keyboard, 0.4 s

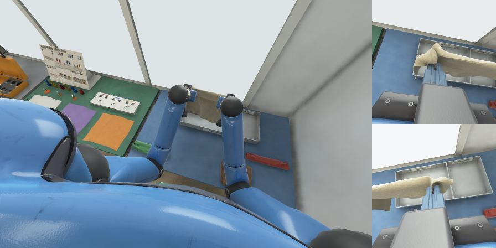R 206 556 456, 20 71 67, 96 0 -29, 3. L 20 555 513, 21 71 67, 96 -1 -29, 3. Base. Camera 932, 0 86 51, 100 0 0

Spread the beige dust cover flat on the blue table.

R> d1 f2 x3 L> d1 f2 x1
